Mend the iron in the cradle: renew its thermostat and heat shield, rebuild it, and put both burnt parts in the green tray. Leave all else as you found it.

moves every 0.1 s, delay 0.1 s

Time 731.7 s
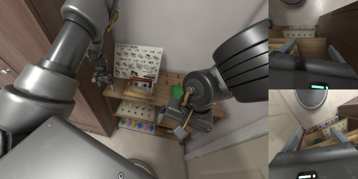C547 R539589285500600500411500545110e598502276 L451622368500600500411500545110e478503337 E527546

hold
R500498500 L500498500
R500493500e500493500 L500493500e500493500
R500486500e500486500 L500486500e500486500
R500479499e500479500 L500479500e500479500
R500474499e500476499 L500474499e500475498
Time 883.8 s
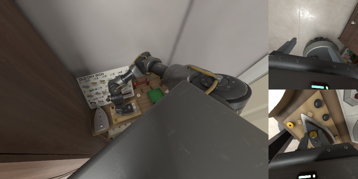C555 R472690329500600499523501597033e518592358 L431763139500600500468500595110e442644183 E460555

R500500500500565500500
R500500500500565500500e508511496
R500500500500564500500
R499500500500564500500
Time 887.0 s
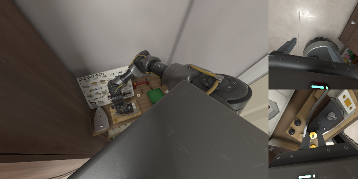C555 R472691329500600500600500497024e513586359 L431763139500600500468500595110e442644182 E460555

R501499499500436500500
R501499499500435500500e485483500
R501499499500435500500e490489500
R501499499500435500500e497496500
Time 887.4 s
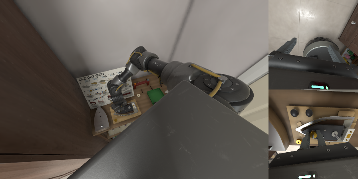C555 R472691329500600500566500575024e508580359 L432763139500600500468500595110e442644182 E460555

R501499499500436500500e500500500
R501499499500436500500e501501500
R501499500500435500500
R501499500500436500500e500500500
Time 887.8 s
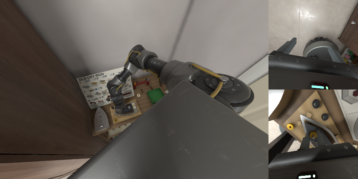C555 R472690329500600500485500599024e508580359 L432763139500600500468500595110e442644182 E460555

R501499500500435500500e503501501
R501499500500436500500e501501500
R501499500500436500500e501500500
R501499500500435500500
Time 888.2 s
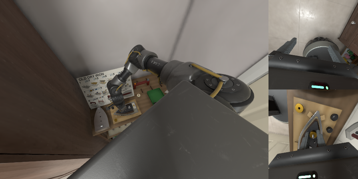C555 R472691329500600500414500552024e508580359 L432763139500600500468500595110e442644182 E460555

R501499500500444500510
R501499500500484500500
R501499500500530500500
R500499500500557500500
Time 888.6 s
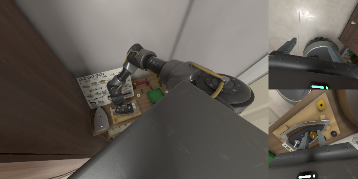C555 R473691329500600500400500507034e508580359 L432763139500600500468500595110e442644182 E460555

R500500501500564500500
R500500500501565500500
R500500500501564500500
R499500500500564500500
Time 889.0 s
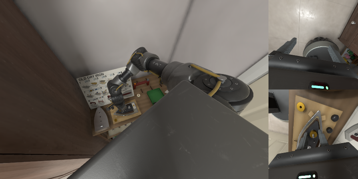C555 R472690329500600500440500580034e513586359 L431763139500600500468500595110e442644182 E460555

R500500500500564500500
R500501500500564500500
R500501500500564500500
R500500500500565500500
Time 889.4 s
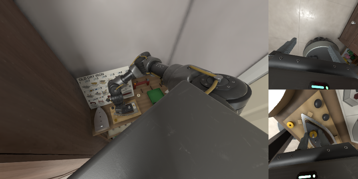C555 R472690329500600500522500597034e518592358 L431763139500600500468500595110e442644182 E460555

R500500500500565500500
R500500500501564500500
R500500500500564500500e506511496
R500500500500565500500
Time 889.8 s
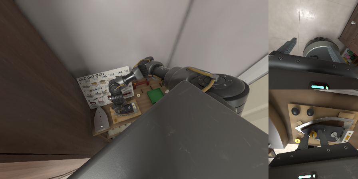C555 R472690329500600500589500545034e522598356 L431763139500600500468500595110e442644182 E460555

R500500500500565500500e502505498
R500500500500565500500e501503498
R500500500500564500500e498498500
R501500499500564499500
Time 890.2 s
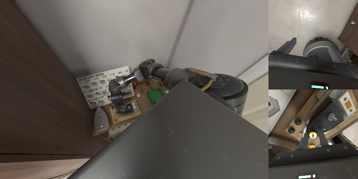C555 R472690329500600500592500460034e523599355 L432763139500600500468500595110e442644182 E460555

R500500500500564500500e498499501
R500500500500564500500
R499499501500565500500e499497502
R500500499499565500500e500499500
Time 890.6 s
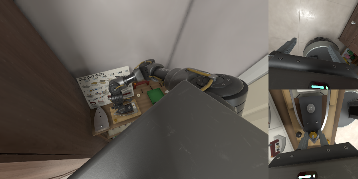C555 R472690330500600500529500404034e523599355 L432763139500600500468500595110e442644183 E460555

R500500500500565500500e498496502
R501500499500564500500
R500500500500556500485
R500500500500516500500e501501499
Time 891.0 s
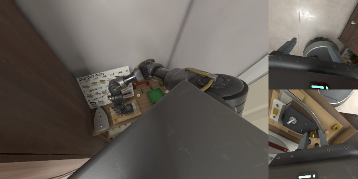C555 R473690329500600500445500416034e523600355 L432763139500600500468500595110e442644183 E460555

R500500501500471500500
R500499500500442500500
R500499500500436500500
R500499500500435500495e490485506
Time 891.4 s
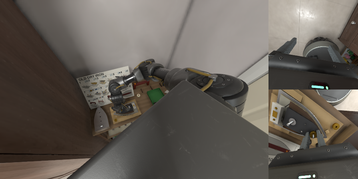C555 R473690330500600500479500402023e522597356 L431763139500600500468500595110e442644182 E460555

R500499500500436500500
R500499500500436500500
R500499499500435500500
R500499499500435500500e488484503
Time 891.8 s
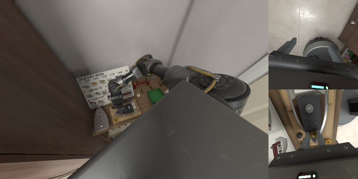C555 R473690330500600500561500421023e518591358 L431763139500600500468500595110e442644183 E460555

R500499499500435500500
R500499499500435500500
R500499499500436500500e488485502
R501499499500436500500
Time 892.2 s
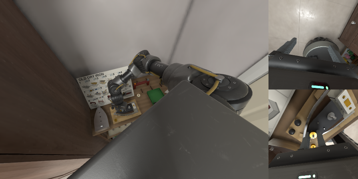C555 R472690330500600500600500497023e513585359 L432763139500600500468500595110e442644182 E460555

R501499499500435500500
R501499499500435500500e485484499
R501499499500436500500e491490499
R501499499500436500500e497496500
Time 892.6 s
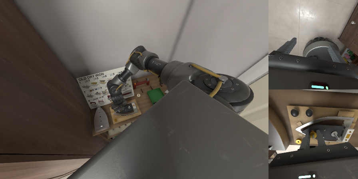C555 R472690330500600500566500575023e508580359 L432763139500600500468500595110e442644182 E460555

R501499499500435500500e500500500
R501499499500435500500e500500500
R501499499500435500500e499498500
R501499500500436500500e502500501
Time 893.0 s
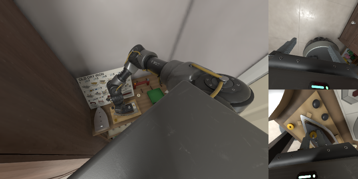C555 R472690329500600500485500599023e508580359 L432763139500600500468500595110e442644182 E460555

R501499500500436500500e503501501
R501499500500436500500e501499501
R501499500500435500500e502500501
R501499500500435500500
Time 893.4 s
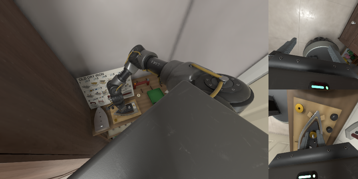C555 R472690329500600500414500552023e508580359 L432763139500600500468500595110e442644182 E460555

R501499500500440500500
R501499500500460500500
R501499500500482500500
hold
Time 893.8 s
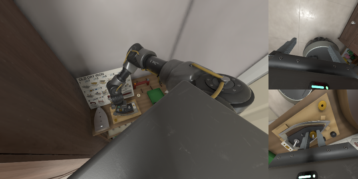C555 R473690329500600500401500487023e506577359 L432763139500600500468500595110e442644182 E460555

hold
R501499500500525500510
R500499500500549500500
R501499500500563500500
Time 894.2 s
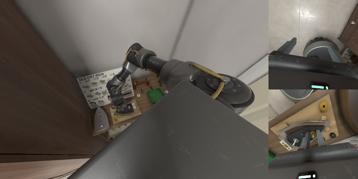C555 R473690329500600500400500505023e508580359 L432763139500600500468500595110e442644182 E460555

R501499500500565500500
R500500500500565500500
R499500500500565500500
R499500501500564500500
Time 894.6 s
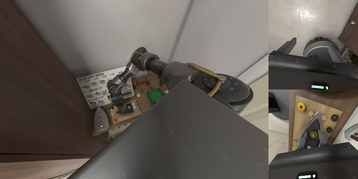C555 R472690329500600500440500580033e513586359 L431763139500600500468500595110e442644182 E460555

R500500500500564500500
R501501500500564500500
R500500499501564500500
R500500500501564500500
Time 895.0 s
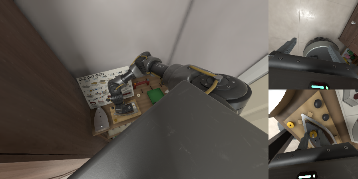C555 R473690329500600500522500597033e518592358 L431763139500600500468500595110e442644182 E460555

R500500500500565500500e507511497
R500501500500565500500
R500500500500564500500
R500500500500565500500
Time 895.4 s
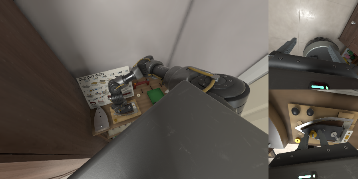C555 R473690329500600500589500545033e521597356 L432763139500600500468500595110e442644183 E460555

R500500500500565500500e503505497
R500500500500565500500
R500500500500564500500e498498500
R501500500500564500500
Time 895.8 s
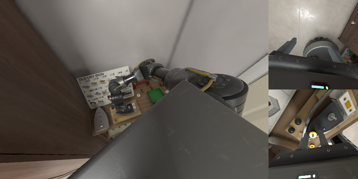C555 R473690329500600500592500460033e523599355 L431763139500600500468500595110e442644182 E460555

R499499500500564500500e497496502
R501500500499565500500
R499500500500565500500e497497501
R501501500500565499500e499500500
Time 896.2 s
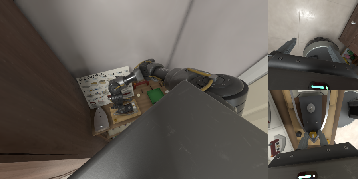C555 R473690329500600500529500404033e523599355 L432763139500600500468500595110e442644182 E460555

R499499500500565500500e497496501
R500500500500565500500
R500500500500557500485e503505498
R501500500500515500500
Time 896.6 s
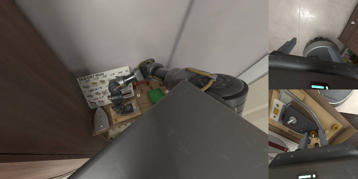C555 R472690330500600500445500417033e523600355 L432763139500600500468500595110e442644182 E460555

R500499500500470500500
R500499500500443500500
R500500500500436500500e492486505
R500500500500435500500
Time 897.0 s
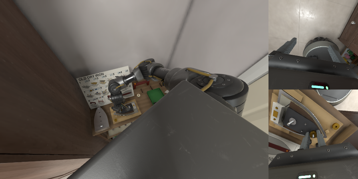C555 R473690330500600500479500402023e521596356 L431763139500600500468500595110e442644182 E460555

R500500500500435500495
R500500499500436500500
R500500499500436500500e489485504
R500500499500436500500
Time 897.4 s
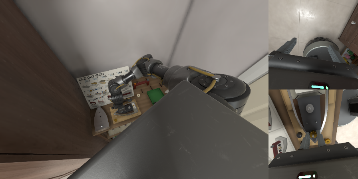C555 R472690330500600500562500421023e518591358 L431763139500600500468500595110e442644182 E460555

R500500499500436500500
R500500499500435500500
R500500499500436500500e486484501
R500500499500436500500
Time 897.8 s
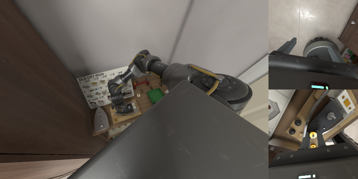C555 R472690330500600500600500497023e513585359 L431763139500600500468500595110e442644182 E460555

R501500499500435500500
R501500499500436500500
R501500499500436500500e493492500
R501499499500435500500e497497500
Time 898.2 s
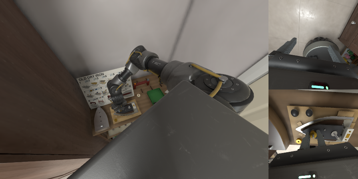C555 R472690330500600500567500575023e509580359 L432763139500600500468500595110e442644182 E460555

R501499499500435500500e499499500
R501499499500436500500e500500500
R501499499500436500500
R501499499500435500500e500500500
